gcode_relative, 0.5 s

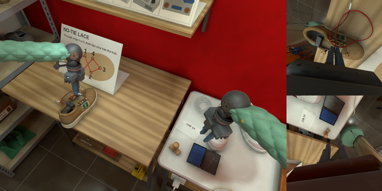R 570 -431 196, -11 23 -97, -90 -44 0, 24. L 705 214 124, -37 1 -93, 93 -4 -37, 6. Base. Camera 151 -287 928, 60 16 -79, 24 -97 -1

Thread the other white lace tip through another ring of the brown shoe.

T1 G91 G1 X-0.5 Y0.1 Z0.3
T2 G91 G1 X2.4 Y2.7 Z-2.6 A0.0 B0.0 C0.0 S6.2
